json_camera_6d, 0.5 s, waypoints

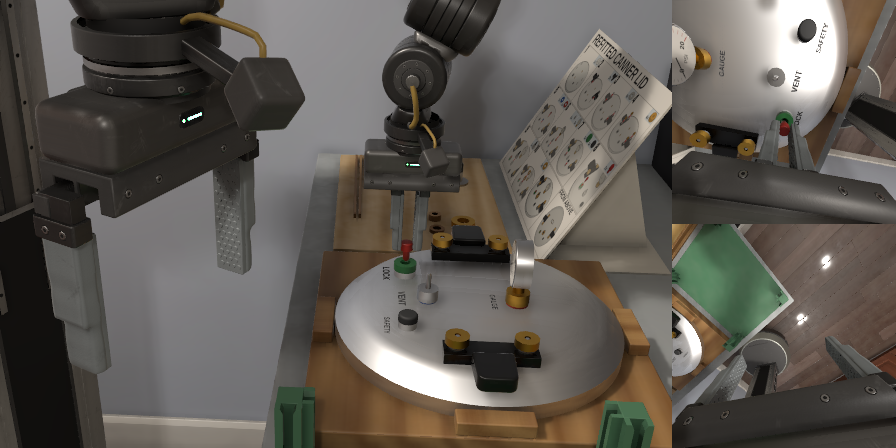R -93 39 454, -2 90 43, -50 36 -78, 110. L 87 18 999, -2 90 43, -100 -4 4, 14. Base. Camera 567, 2 -90 -43
{"right": {"position": [-0.093, 0.039, 0.454], "rotation": [0.864, 0.230, -0.447, -0.503, 0.364, -0.784], "gripper": 0.110}, "left": {"position": [0.087, 0.018, 0.999], "rotation": [-0.053, 0.425, -0.904, -0.998, -0.040, 0.039], "gripper": 0.014}, "base": [0.000, 0.000, 0.000]}

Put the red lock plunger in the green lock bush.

{"right": {"position": [-0.093, 0.038, 0.454], "rotation": [0.864, 0.231, -0.447, -0.503, 0.364, -0.784], "gripper": 0.110}, "left": {"position": [0.087, 0.026, 1.001], "rotation": [-0.049, 0.432, -0.901, -0.999, -0.032, 0.039], "gripper": 0.008}, "base": [0.000, 0.000, -0.001]}
